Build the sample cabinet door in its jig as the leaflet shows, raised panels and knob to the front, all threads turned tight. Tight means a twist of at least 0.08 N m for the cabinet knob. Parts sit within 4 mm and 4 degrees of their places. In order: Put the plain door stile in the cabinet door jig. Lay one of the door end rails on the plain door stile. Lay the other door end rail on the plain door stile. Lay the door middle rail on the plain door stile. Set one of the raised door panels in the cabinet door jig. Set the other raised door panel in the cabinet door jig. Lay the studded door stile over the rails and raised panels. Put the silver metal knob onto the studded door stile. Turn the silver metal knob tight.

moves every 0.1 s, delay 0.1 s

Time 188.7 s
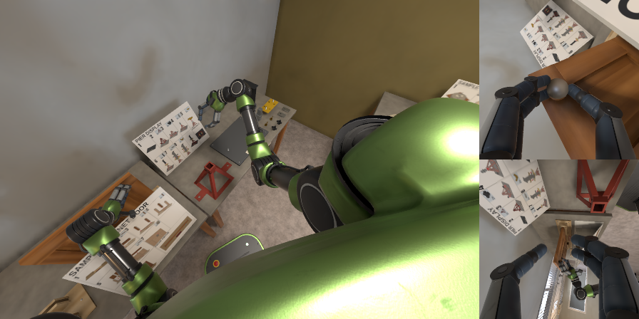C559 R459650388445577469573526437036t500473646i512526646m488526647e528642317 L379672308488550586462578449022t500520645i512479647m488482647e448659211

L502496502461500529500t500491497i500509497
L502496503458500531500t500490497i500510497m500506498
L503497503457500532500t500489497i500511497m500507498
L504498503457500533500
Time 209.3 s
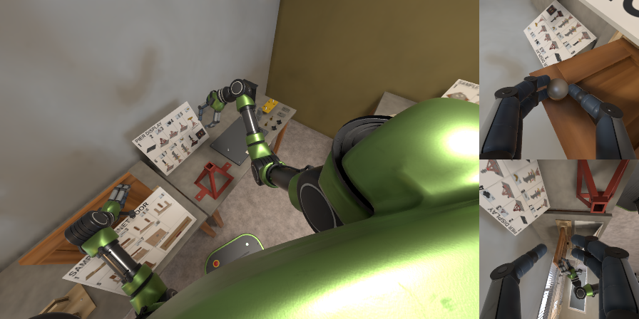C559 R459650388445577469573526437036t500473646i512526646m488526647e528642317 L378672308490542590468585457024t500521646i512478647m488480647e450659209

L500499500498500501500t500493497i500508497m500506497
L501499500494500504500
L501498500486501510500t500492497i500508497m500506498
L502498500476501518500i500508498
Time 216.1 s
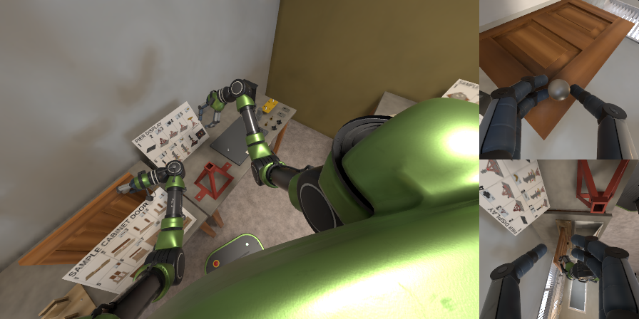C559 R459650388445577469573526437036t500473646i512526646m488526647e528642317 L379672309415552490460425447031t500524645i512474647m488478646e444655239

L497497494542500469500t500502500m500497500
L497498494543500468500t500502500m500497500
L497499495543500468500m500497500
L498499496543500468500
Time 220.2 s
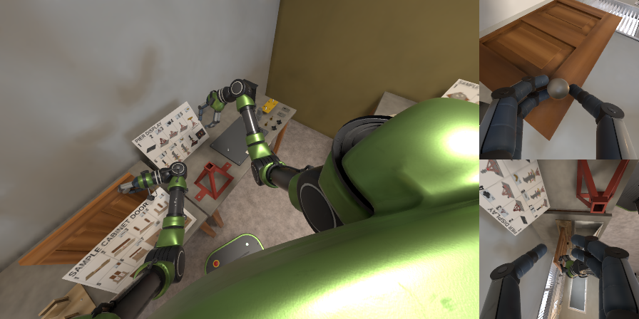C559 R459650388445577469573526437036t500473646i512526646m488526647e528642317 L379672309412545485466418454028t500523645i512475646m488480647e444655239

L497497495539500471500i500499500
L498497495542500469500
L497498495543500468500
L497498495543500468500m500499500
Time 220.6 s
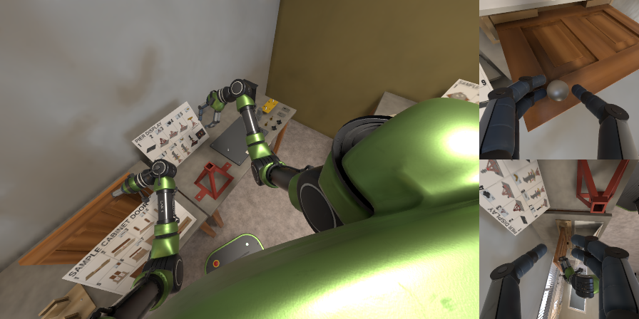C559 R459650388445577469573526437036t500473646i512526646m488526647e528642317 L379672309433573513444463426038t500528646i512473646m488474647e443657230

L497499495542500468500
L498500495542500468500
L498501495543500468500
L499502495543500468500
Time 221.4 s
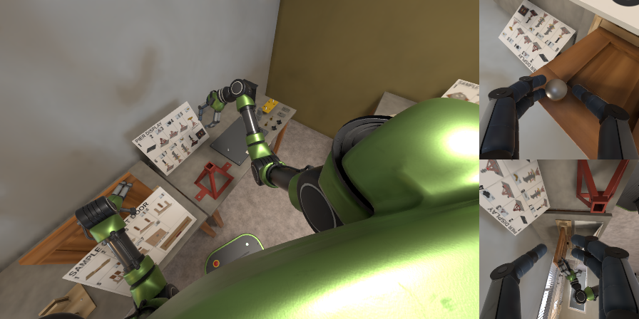C559 R459650388445577469573526437036t500473646i512526646m488526647e528642317 L378672308484555582458571444037t500528646i512473646m488474647e448659212

Lt500495500i500505500m500505500
Lt500495500i500505500m500505500
Lt500495500i500499500m500505500
Lt500500499i500499500m500505500
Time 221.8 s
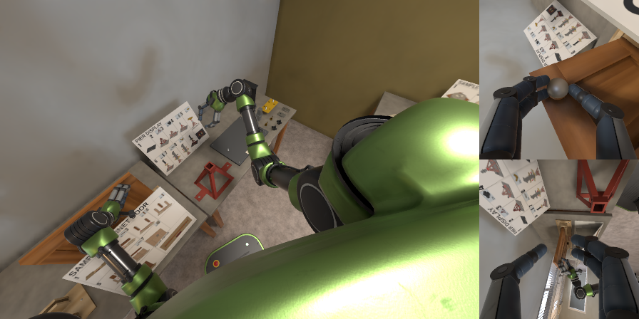C559 R459650388445577469573526437036t500473646i512526646m488526647e528642317 L378672308491542590468585457025t500521646i512478647m488480647e450659209

Lt500496499i500504499m500502499
L501500499499500501500t500493497i500508498m500504498
L501499499494500505500t500492498i500509498m500505498
L501498500486500510500
L502497501476500518500t500493498
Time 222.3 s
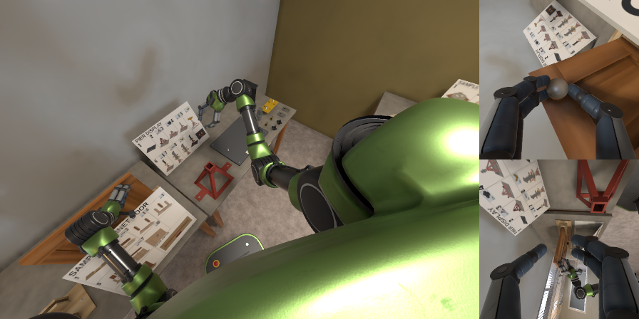C559 R459650388445577469573526437036t500473646i512526646m488526647e528642317 L378672308490544589467583456023t500520645i512478647m488482646e450659209

L502497502467500525500
L502497502461500529500
L502497503458500531500t500492497i500509497m500506498
L503498504457500532500t500491497i500510497m500507498
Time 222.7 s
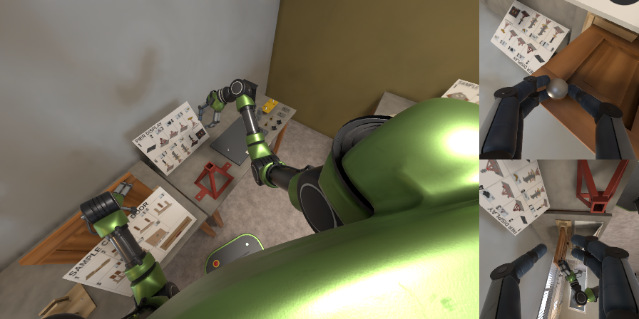C559 R459650388445577469573526437036t500473646i512526646m488526647e528642317 L378672309473570566447546429022t500519645i512478647m488482646e444659218

L504498504457500533500i500511497
L504499503456500533500
L504500503456500532500
L504501503456500532500
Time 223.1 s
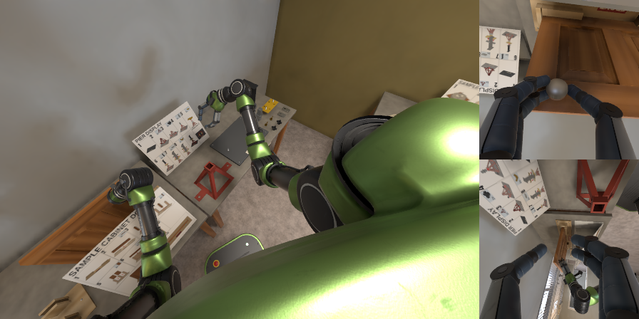C559 R459650388445577469573526437036t500473646i512526646m488526647e528642317 L379671309443578526441484421021t500519645i512479647m488482646e443657230

L504502503457500532500
L503503503458500531500
L502503502463501528500
L502503501471501522500
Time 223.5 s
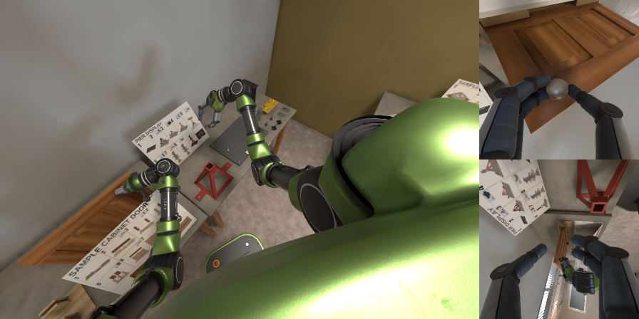C559 R459650388445577469573526437036t500473646i512526646m488526647e527642317 L379671309420559495455434440021t500519645i512479647m488482646e444656237

L501503500480501515500
hold
Lt500494498i500506498m500504498
Lt500499500i500501500m500501500
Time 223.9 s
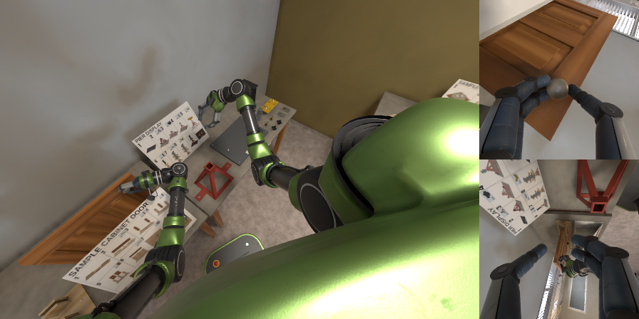C559 R459650388445577469573526437036t500473646i512526646m488526647e528642317 L379671309409537481472412462021t500520645i512479647m488483646e444655241

L499501498502500498500t500501500i500499500m500499500
L499500498506500495500t500502500i500497500m500497500
L499499498513500490500t500503500i500496500m500496500
L499498497524500482500t500505500i500494500m500491500
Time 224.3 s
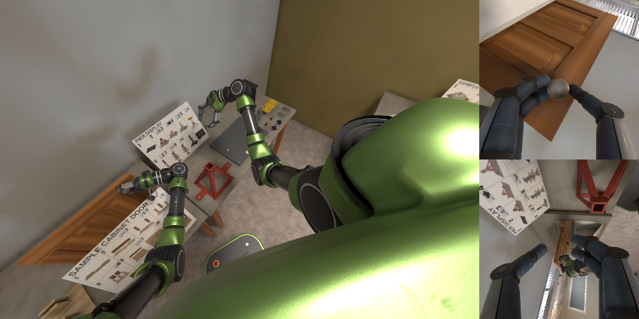C559 R459650388445577469573526437036t500473646i512526646m488526647e528642317 L379672309410541483469414459026t500522645i512477647m488481646e444655240

L498497496533500475500t500506500i500496500
L497496495539500471500t500504500m500495500
L497496495541500469500
L497498495542500469500
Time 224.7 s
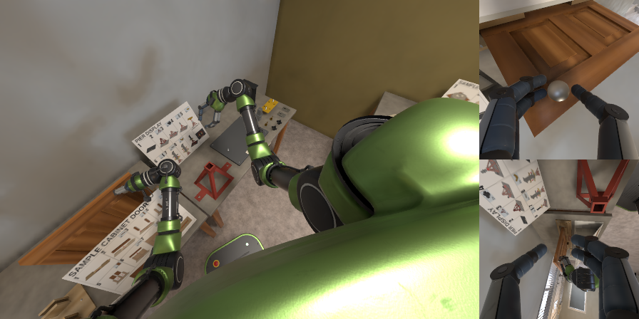C559 R459650388445577469573526437036t500473646i512526646m488526647e528642317 L379672309426567504449448432037t500528645i512473647m488473647e443657233

L497499495542500468500
L497500495543500468500
L498500495543500468500
L499500495543500468500
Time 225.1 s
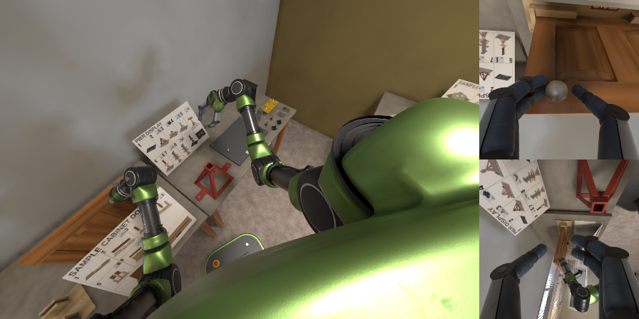C559 R459650388445577469573526437036t500473646i512526646m488526647e528642317 L378672309451579537440501420038t500528645i512473647m488473647e443658225

L499501495542500468500
L499501496541500469500
L500501497537500472500t500495500i500505500m500505500
L500500497529500479500
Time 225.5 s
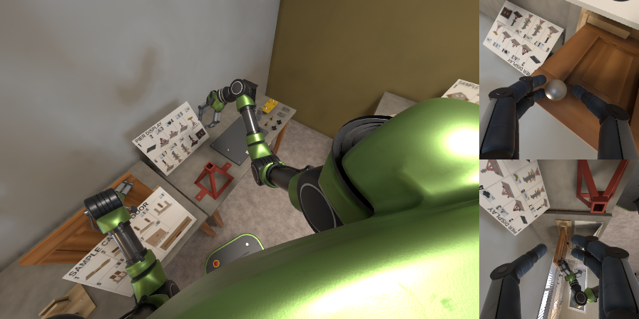C559 R459650388445577469573526437036t500473646i512526646m488526647e528642317 L378672308482560578455565439038t500528645i512473647m488473647e447659212

L500500498520500486500i500505500m500505500
Lt500495500i500505500m500505500
L501500499504500497500i500501500m500505500
Lt500496500m500505500
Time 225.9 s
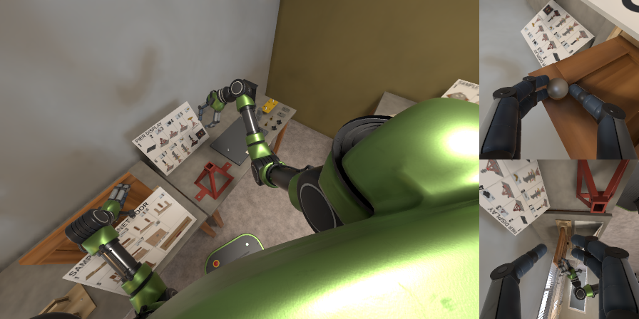C559 R459650388445577469573526437036t500473646i512526646m488526647e528642317 L378672308490543590467584456026t500522645i512478647m488479647e450659210

Lt500499500i500502500m500501500
Lt500496498i500506498m500503498
L500500499499500501500t500492497i500509497m500505497
L501499500495500504500m500507498
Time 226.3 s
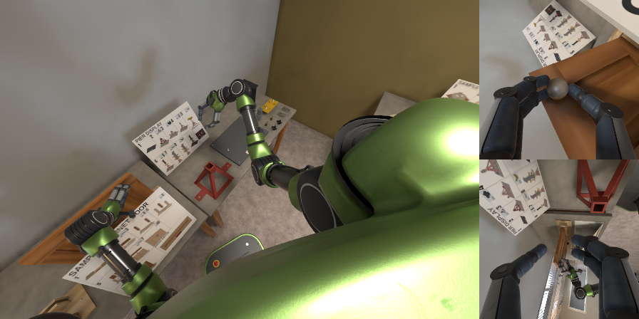C559 R459650388445577469573526437036t500473646i512526646m488526647e528642317 L378672308490543590468584456025t500521645i512478647m488480647e450659210

L501499500490500508500t500492498i500508498
L501498500482500514500
L501497500475500519500t500491497i500508498
L502497501470500522500i500509498m500506498
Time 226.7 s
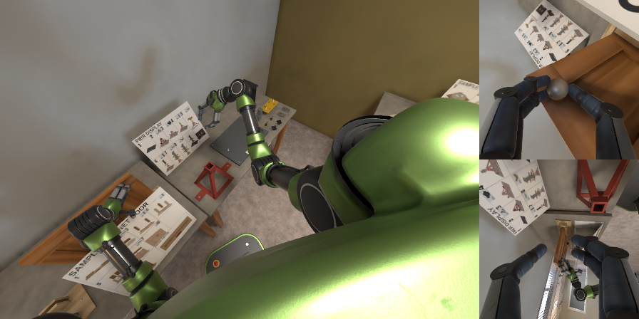C559 R459650388445577469573526437036t500473646i512526646m488526647e528642317 L378672308485554583459573445022t500520645i512479647m488482646e447659212

L502497502468500523500t500491497i500510497m500507497
L502497502468500524500t500490497i500511497m500508497
L502498502468500524500t500490496i500512496m500508497
L502498503467500525500
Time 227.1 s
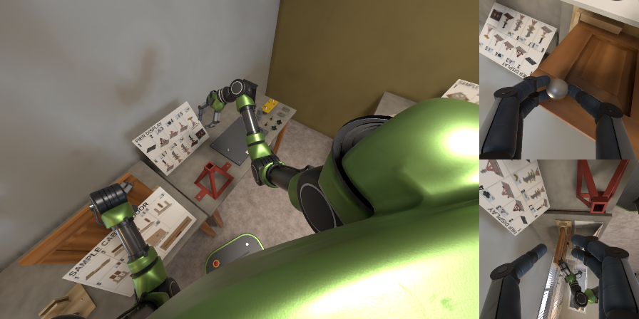C559 R459650388445577469573526437036t500473646i512526646m488526647e528642317 L378672308470573562445540426022t500519645i512479647m488482646e444659218

L503498503467500525500
L503499502468500524500
L502499502472500521500
L502499501478500517500t500488496i500509498
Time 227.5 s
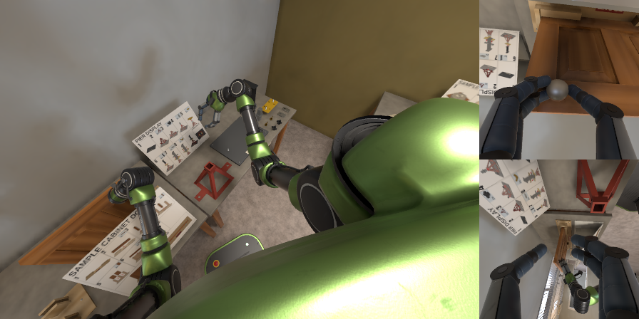C559 R459650388445577469573526437036t500473646i512526646m488526647e528642317 L379672309447579532440492420021t500520645i512480646m488483645e443658227

L501499500486500511500
L501499499493500506500
L500499499
hold
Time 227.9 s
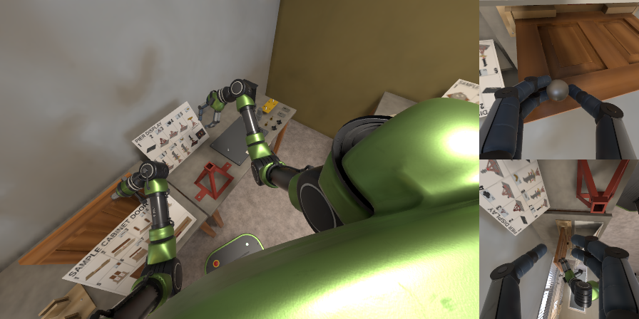C559 R459650388445577469573526437036t500473646i512526646m488526647e528642317 L379672309435575516444467424020t500519645i512480646m488484645e443657231

hold
L501499499497500502500
L501499500495500504500
L501499500491501507500i500510497m500505499
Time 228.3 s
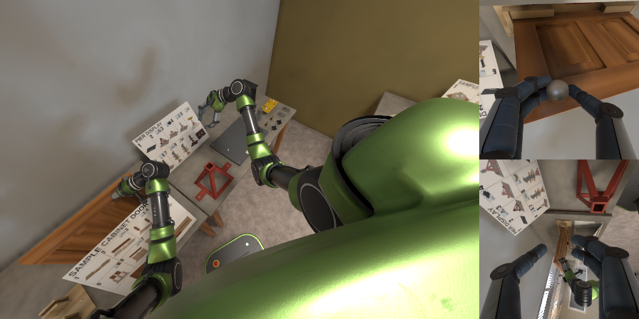C559 R459650388445577469573526437036t500473646i512526646m488526647e528642317 L379672309434574513445464425020t500519645i512480646m488484645e443657232

L501499500488501509500
L502499500488500509500
L502499500491500507500
L502499500495500504500i500508498m500507498
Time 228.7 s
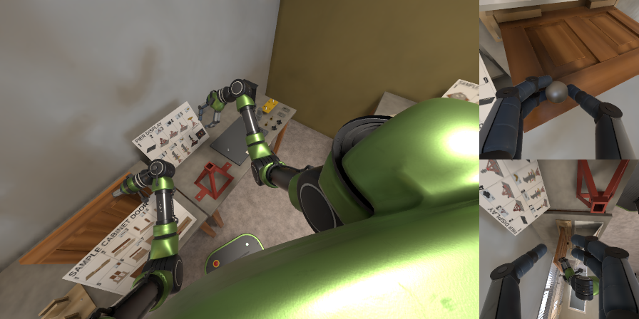C559 R459650388445577469573526437036t500473646i512526646m488526647e528642317 L379672309427568504449449431018t500518644i512482646m488483646e444656234

L501498499
L501498499
hold
hold
L501499499498500502500
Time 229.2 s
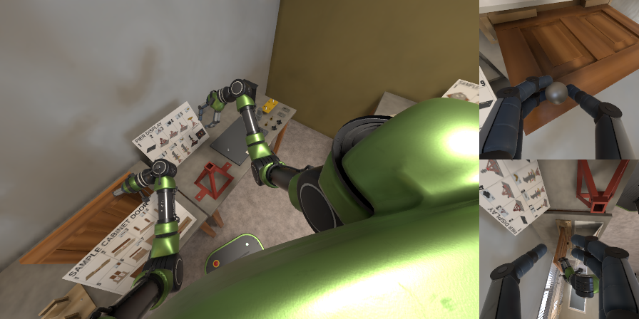C559 R459650388445577469573526437036t500473646i512526646m488526647e528642317 L379672309426567503449447432018t500517644i512482646m488483646e444656234

L501499499495500504500
L502499500491500507500
L502499500488500509500
L502499500488500509500
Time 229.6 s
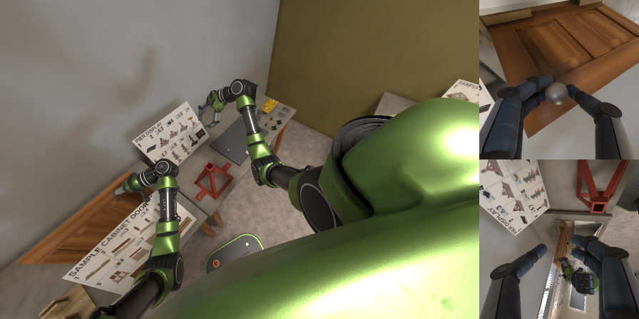C559 R459650388445577469573526437036t500473646i512526646m488526647e528642317 L379672309423563499452440436017t500517644i512483646m488483646e444656235

L502499500491500507500t500490497i500507498m500510497
Lm500511497
L501499499m500511497
Li500505499m500511497
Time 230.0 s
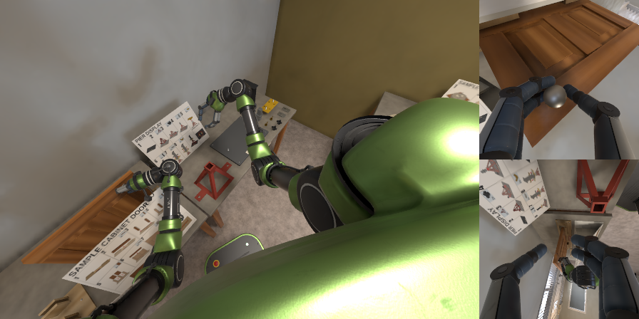C559 R459650388445577469573526437036t500473646i512526646m488526647e528642317 L379672309418557493457431442011t500514643i512486645m488484646e444656237

Lt500492497
Li500505499m500511496
Lt500494498i500503499m500508497
Lt500498499i500501499m500503499
Lt500501500i500498500m500499500
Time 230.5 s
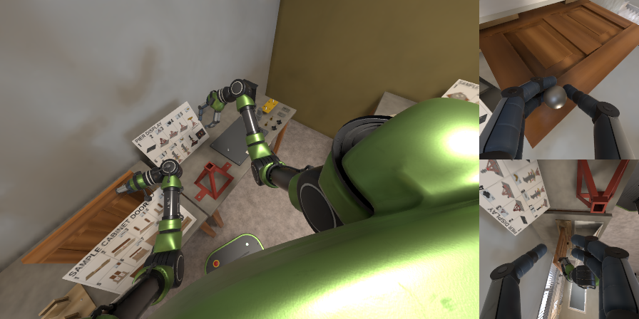C559 R459650388445577469573526437036t500473646i512526646m488526647e528642317 L379672309418557493457431442010t500514644i512488645m488485646e444656237

Lt500502500i500497500m500497500
Lt500503500i500495500m500496500
Lt500504500i500495500m500495500
Lt500514501i500486501m500486500
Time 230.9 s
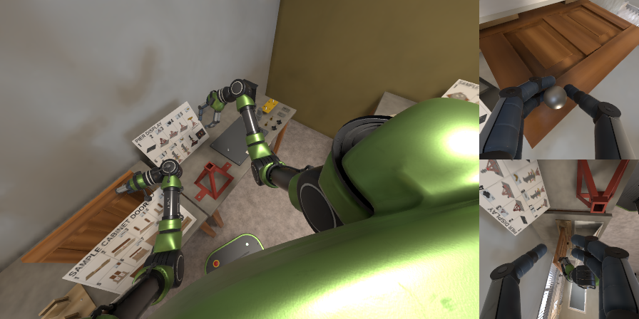C559 R459650388445577469573526437036t500473646i512526646m488526647e528642317 L379672309418557493457431442016t500516644i512485645m488482646e444656237

Lt500516502i500484502m500482500
Li500485501m500486500
Lt500507500i500492500m500494500
Lt500503500i500497500m500500501
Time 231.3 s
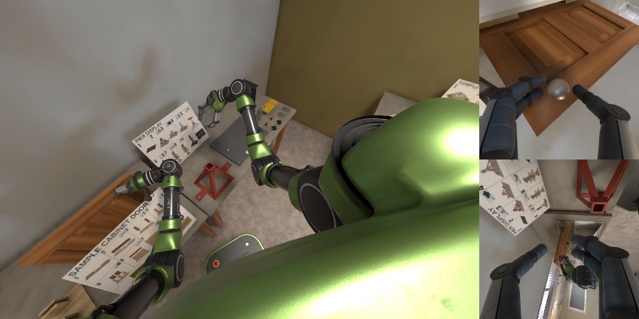C559 R459650388445577469573526437036t500473646i512526646m488526647e528642317 L379671309418557493457431442047t500532646i512469647m488466646e444656237

Lt500502500m500502500
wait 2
L502499499
L508494499
L515489500
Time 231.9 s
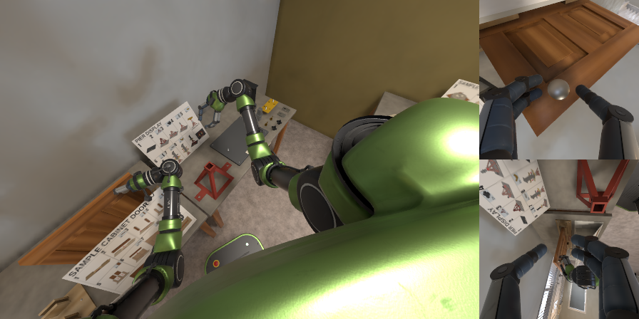C559 R459650388445577469573526437036t500473646i512526646m488526647e528642317 L379671309418557493457431442049t500534645i512467647m488467646e444656237

L522484501
L526482501
L525482501
L521485501
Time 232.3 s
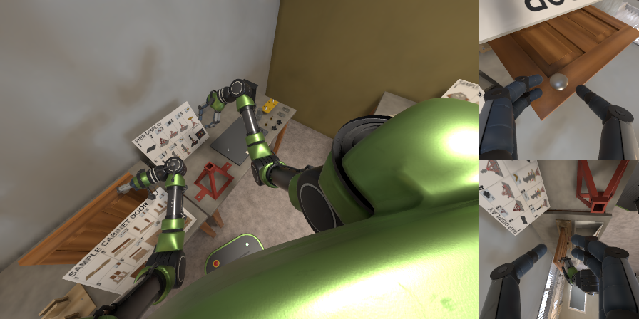C559 R459650388445577469573526437036t500473646i512526646m488526647e528642317 L386667310418557493457431442049t500534645i512467647m488467646e446656238

L513490500
hold
hold
hold
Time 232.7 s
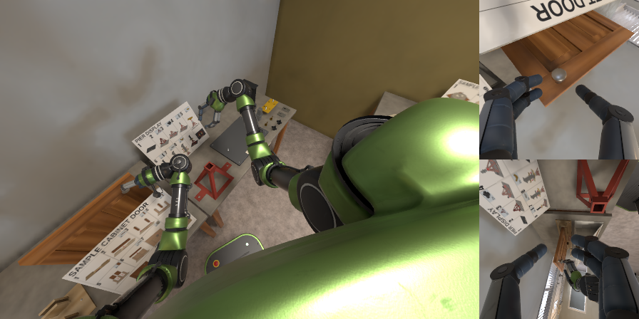C559 R459650388445577469573526437036t500473646i512526646m488526647e528642317 L391663310418557493457431442049t500534645i512467647m488467646e447655238

hold
hold
L500499498
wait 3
L502490497
L504479495
L508466493
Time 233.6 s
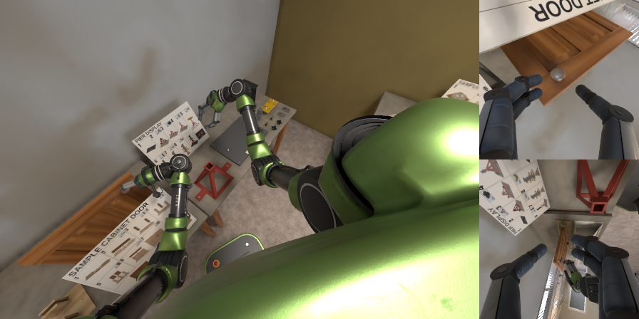C559 R459650388445577469573526437036t500473646i512526646m488526647e528642317 L392660310418557493457431442049t500534645i512467647m488467646e447655238

L510458491
L511455491
L510455491
L508462492
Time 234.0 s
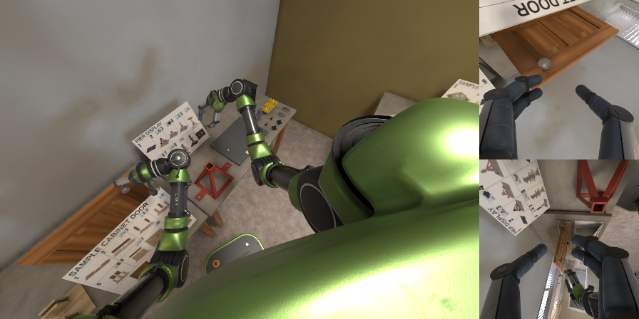C559 R459650388445577469573526437036t500473646i512526646m488526647e528642317 L395648307418557493456431442049t500534645i512467647m488467646e448655239

L507470493
L504482495
hold
hold
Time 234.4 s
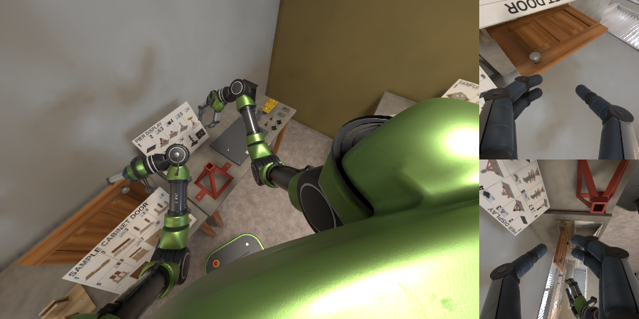C559 R459650388445577469573526437036t500473646i512526646m488526647e528642317 L397638306418557493457431442049t500534645i512467647m488467646e448655241

hold
hold
hold
hold
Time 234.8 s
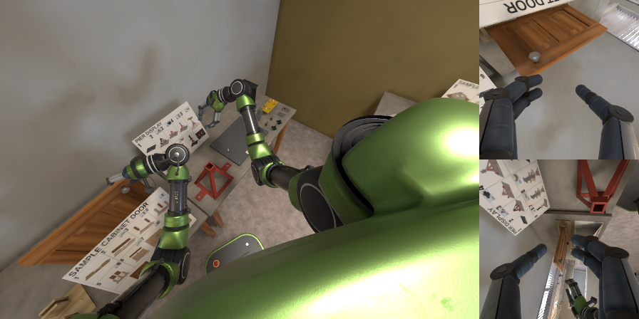C559 R459650388445577469573526437036t500473646i512526646m488526647e528642317 L397638306418557493457431442049t500534645i512467647m488467646e448655241

hold
hold
hold
